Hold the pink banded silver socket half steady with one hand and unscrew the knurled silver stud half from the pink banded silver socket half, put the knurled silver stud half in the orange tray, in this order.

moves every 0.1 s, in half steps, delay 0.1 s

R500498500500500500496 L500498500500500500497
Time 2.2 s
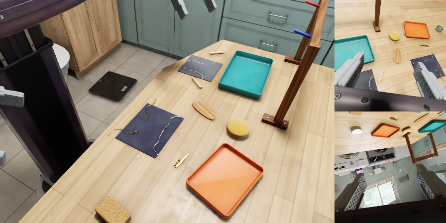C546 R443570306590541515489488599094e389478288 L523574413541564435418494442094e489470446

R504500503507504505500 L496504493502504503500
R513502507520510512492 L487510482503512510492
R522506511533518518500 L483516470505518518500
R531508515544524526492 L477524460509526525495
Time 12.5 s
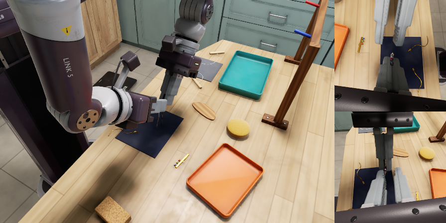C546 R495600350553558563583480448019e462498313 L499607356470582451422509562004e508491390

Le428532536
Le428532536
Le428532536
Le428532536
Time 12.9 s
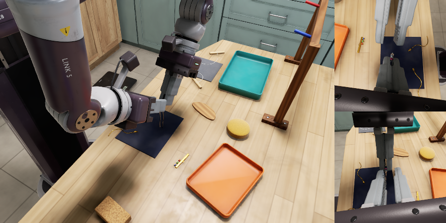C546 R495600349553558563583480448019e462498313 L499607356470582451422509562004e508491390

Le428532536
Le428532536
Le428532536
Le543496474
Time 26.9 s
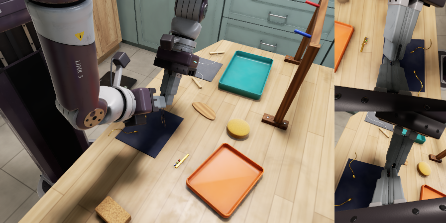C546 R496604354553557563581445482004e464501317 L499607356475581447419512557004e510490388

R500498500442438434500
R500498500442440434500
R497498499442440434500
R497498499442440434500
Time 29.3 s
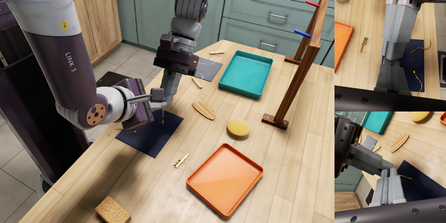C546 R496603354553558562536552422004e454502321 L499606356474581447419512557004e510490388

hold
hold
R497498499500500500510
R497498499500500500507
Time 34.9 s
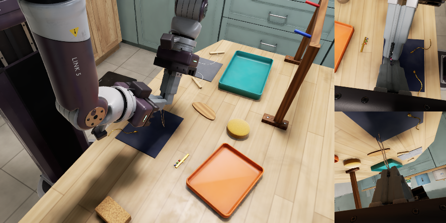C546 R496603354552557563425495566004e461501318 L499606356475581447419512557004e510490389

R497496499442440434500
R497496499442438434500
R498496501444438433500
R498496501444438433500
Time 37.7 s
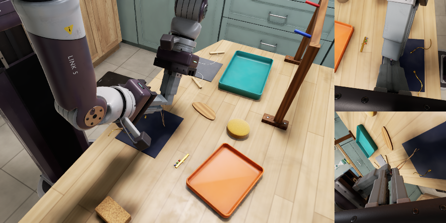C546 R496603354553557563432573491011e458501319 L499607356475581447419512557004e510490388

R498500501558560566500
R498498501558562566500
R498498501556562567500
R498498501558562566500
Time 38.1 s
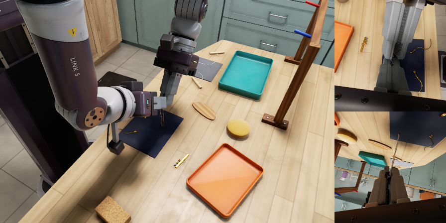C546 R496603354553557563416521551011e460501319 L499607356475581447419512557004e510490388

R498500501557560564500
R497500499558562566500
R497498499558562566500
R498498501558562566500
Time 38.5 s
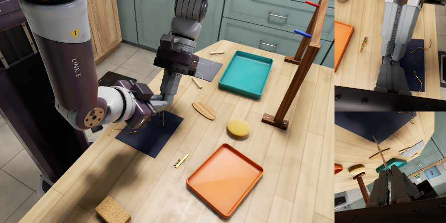C546 R496603354553557562455457578011e462501318 L499607356475581447419512557004e510490388

R498498501558560566500
R498498501558560566500
R498498501558562566500
R497500502558562566500
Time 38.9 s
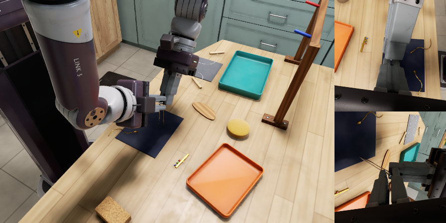C546 R496603354552558563522420555011e463501318 L499607356475581447419512557004e510490389

R498500501558562566500
R498498501557562564500
R498498501558562566500
R498498501557562564500
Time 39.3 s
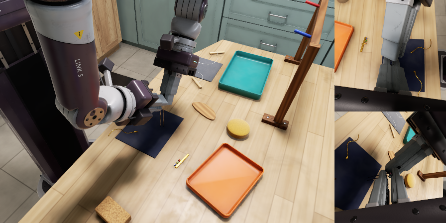C546 R496603354552558562571430505011e464501317 L499607356475581447419512557004e510490389

R500498500557562564500
R498500501555558561500
R497498499535536538500
R497498499
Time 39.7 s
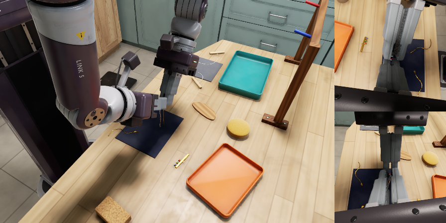C546 R496603354553557563584479449011e465501317 L499607356475581447419512557004e510490389

hold
hold
hold
hold
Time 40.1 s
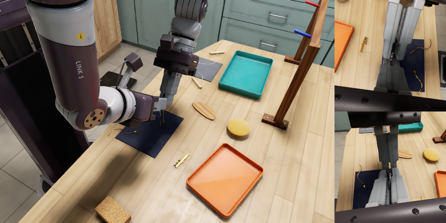C546 R496603354553557563583480449011e465501317 L499607356475581447419512557004e510490388

R498498501500500500489
hold
hold
hold
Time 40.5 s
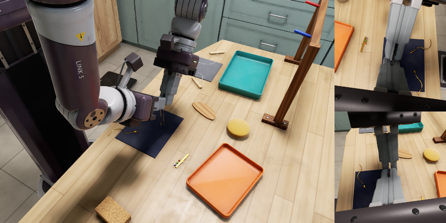C546 R496603354553557563583480449003e465501317 L499607356475581447419512557004e510490389

R498498501488488486500
R498498501466464460500
R498498501449446442500
R497498499443440436500
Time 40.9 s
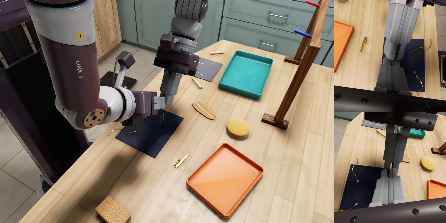C546 R496603354553557563584455470004e465501317 L499607356475581447419512557004e510490389

R497498499442438434500
R498498501442438434500
R500498500442438434500
R500498500442440434500
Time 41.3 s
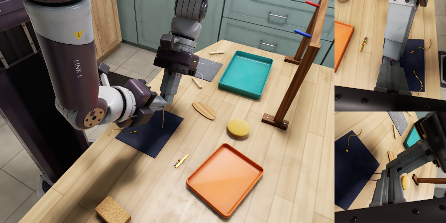C546 R496603354553558563549419532004e464501317 L499607356475581447419512557004e510490389

R497498499442440434500
R497496499442438434500
R498496501442438434500
R500496500444440433500
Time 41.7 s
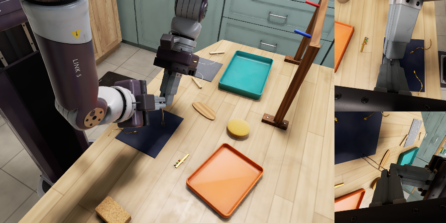C546 R496603354552558563475440576004e462501318 L499606356475581447419512557004e510490389

R498496501444438433500e501502497 Le497502499
R497496499442440434500
R498498501441440432500
R498496501442438434500
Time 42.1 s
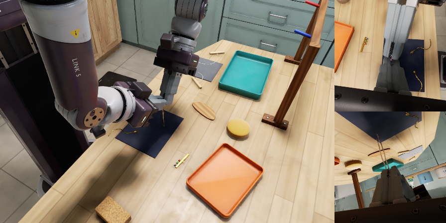C546 R496603354553557563423500564004e461501318 L499606356475581447419512557004e510490389

R497496499442438434500
R497496499444438433500
R497496499444438433500
R498496501444438433500
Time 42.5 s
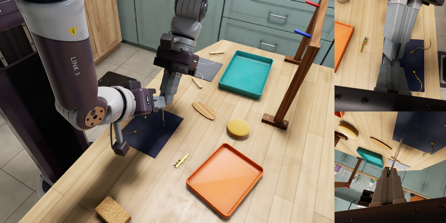C546 R496603354552558563421560510004e460501319 L499606356474581447419512557004e510490389

R498496501444440433500
R497496499444440433500
R497496499441438432500
R497496499441438432500
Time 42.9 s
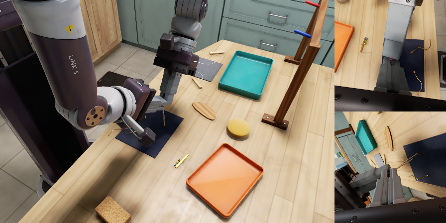C546 R496603354552558563470581450004e457501320 L499606356474581447419512557004e510490389

R497496499445438435500
R497498499445438435500
R497498499453450446500
R497496499477476472500
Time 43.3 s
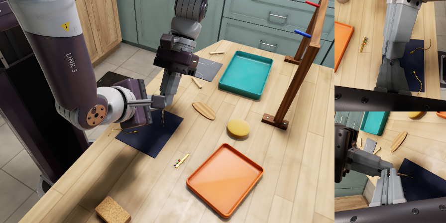C546 R496603354552558563528558424004e455502320 L499606356475581447419512557004e510490389

hold
hold
hold
R497498499500500500510
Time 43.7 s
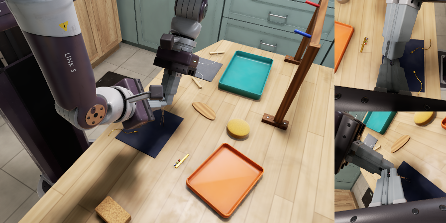C546 R496603354552557563537551423004e455502321 L499606356475581447419512557004e510490389

R497498499500500500507
hold
hold
R497498502509510511500
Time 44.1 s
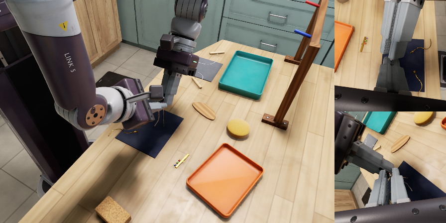C546 R496603354552557563537551423011e454502321 L499607356475581447419512557004e510491389

R497498502531534535500
R498498501550554557500
R498500501558562566500
R500498500558562566500
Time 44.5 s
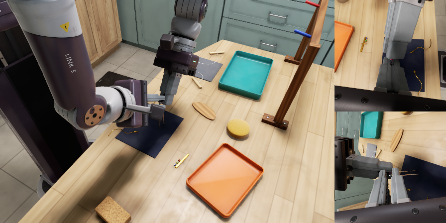C546 R495603354553557563486579440011e456501320 L499607356475581447419512557004e510490389

R498498501558560566500
R498498501558560566500
R498500501555562565500
R497500502555562565500
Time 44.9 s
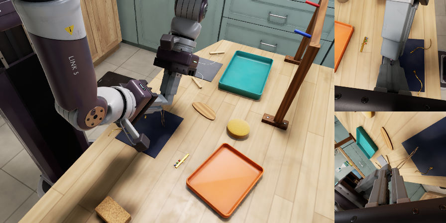C546 R496603354553557563429570495011e459501319 L499607356475581447419512557004e510490389

R498498501558562566500
R498498501560562565500
R498498501557560564500
R497498499558560566500
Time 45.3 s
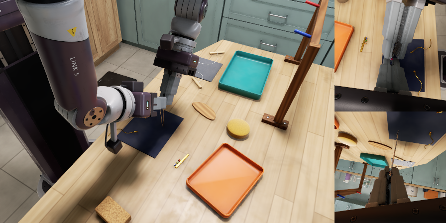C546 R496603354553557563417517554011e461501318 L499607356475581447419512557004e510490389

R498500501559562568500
R498500501559562568500
R498498501557560564500
R500498500557562564500
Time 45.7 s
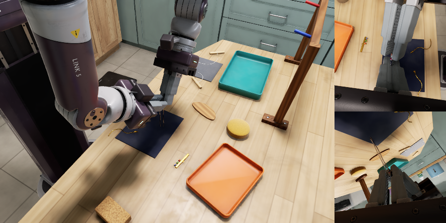C546 R496603354553557563459452578011e462501318 L499607356475581447419512557004e510490389

R498498501558562566500
R498498501557560564500
R497500502558562566500
R498498501558562566500
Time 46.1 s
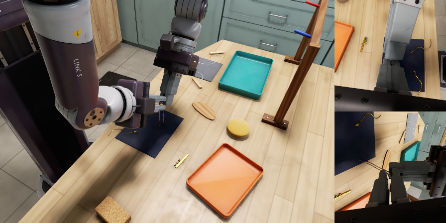C546 R496603354553558562527419552011e463501318 L499607356475581447419512557004e510490389

R498498501558562566500
R498500501557562564500
R498498501557560564500
R497498499560562565500
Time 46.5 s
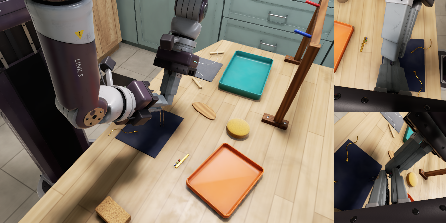C546 R496603354552558563578437493011e464501317 L499607356475581447419512557004e510490389

R497500499558562566500
R498498501549552555500
R498498501526528529500
hold
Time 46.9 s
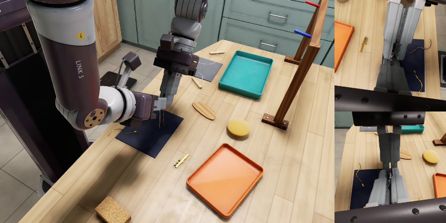C546 R496603354552558563583480449011e465501317 L499607356475581447419512557004e510490389

hold
hold
hold
R498498501500500500489
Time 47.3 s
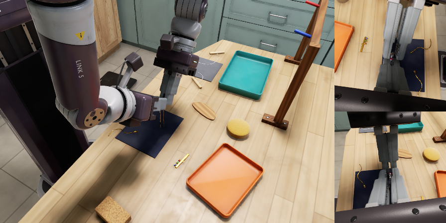C546 R496603354552558563583480448011e465501317 L499607356475581447419512557004e510490389

hold
hold
hold
hold
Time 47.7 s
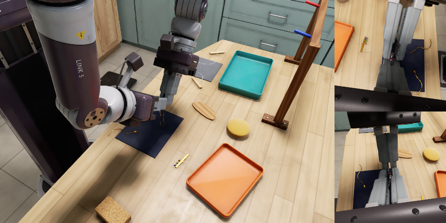C546 R496603354552558563583480448004e465501317 L499607356475581447419512557004e510490389

hold
R497498499493494492500
R497498499472472467500
R498498501452448444500
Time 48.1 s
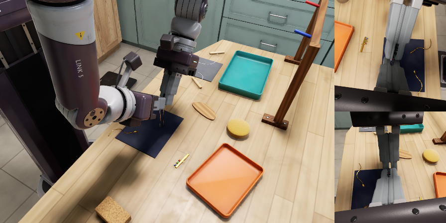C546 R496603354553558562585467459004e465501317 L499607356475581447419512557004e510491389

R498498501443438436500
R499498498442438434500
R497498499442438434500
R497498499442438434500
